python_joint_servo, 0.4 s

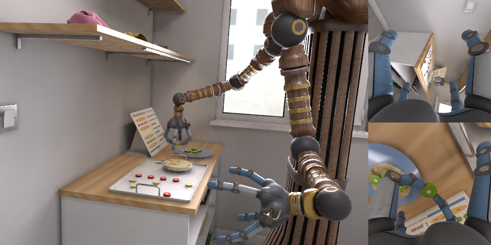R joints 66 64 -109 96 61 -76 35, 612 -363 84, 0 0 -100, 100 8 0, 38, tips 0 -31 163, 134 0 167, 0 27 162, -134 0 167. L joints 25 -14 64 96 88 -107 131, 239 560 143, 92 -31 -25, 39 62 68, 195, tips 0 110 179, 110 0 179, 0 -110 179, -110 0 179. Torso joints 518. Base. Camera 213 1417 512, 20 -97 -16, -98 -21 5
right.servo_j([1.144, 1.113, -1.901, 1.684, 1.064, -1.326, 0.603])
right.gripper.move(0.038)
right.move_thumb(0.000, -0.031, 0.163)
right.move_index(0.134, 0.000, 0.167)
right.move_middle(0.000, 0.027, 0.162)
right.move_ring(-0.134, 0.000, 0.167)
left.servo_j([0.443, -0.252, 1.118, 1.675, 1.530, -1.861, 2.283])
left.gripper.move(0.195)
left.move_thumb(0.000, 0.110, 0.179)
left.move_index(0.110, 0.000, 0.179)
left.move_middle(0.000, -0.110, 0.179)
left.move_ring(-0.110, 0.000, 0.179)
torso.move(0.518)
base.move(0.000, 0.000, 0.000)

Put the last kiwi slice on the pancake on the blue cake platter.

right.servo_j([1.308, 1.122, -1.904, 1.664, 1.078, -1.316, 0.674])
right.gripper.move(0.034)
right.move_thumb(0.000, -0.029, 0.163)
right.move_index(0.135, 0.000, 0.167)
right.move_middle(0.000, 0.025, 0.162)
left.servo_j([0.444, -0.252, 1.117, 1.676, 1.530, -1.860, 2.284])
